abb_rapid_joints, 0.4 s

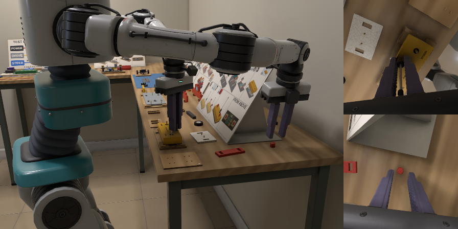R joints 81 38 -86 62 -86 78 125, 594 -265 51, 4 20 -98, 98 -22 0, 30. L joints 92 1 -102 98 -89 78 -153, 346 -64 54, -1 0 -100, -94 -35 1, 15. Torso joints 367. Base. Camera -82 -941 401, 41 86 -30, 90 -43 -2
T_ROB_R: MoveAbsJ [80.8,38.5,-86.2,62.2,-85.7,78.2,125.0], vmax, fine, tool0;
T_ROB_R: g_MoveTo 30.4;
T_ROB_L: MoveAbsJ [92.0,1.3,-102.4,97.9,-89.4,77.5,-153.3], vmax, fine, tool0;
T_ROB_L: g_MoveTo 15.0;
Set_torso [367.0];
Set_base [0.0,0.0,0.0];

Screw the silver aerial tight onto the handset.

T_ROB_L: MoveAbsJ [92.1,1.5,-102.4,98.7,-90.1,77.4,-164.6], vmax, fine, tool0;
T_ROB_L: g_MoveTo 30.0;
